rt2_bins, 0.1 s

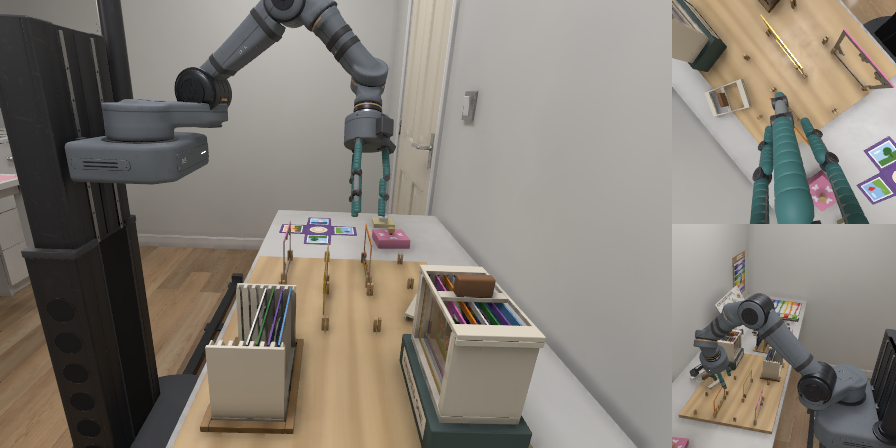R 558 -95 178, -1 -43 -90, -100 1 1, 56. Base. Camera 472 -834 398, 3 94 -33, 100 -2 4

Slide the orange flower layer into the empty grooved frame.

0 131 131 127 128 128 128 143 128 128 128
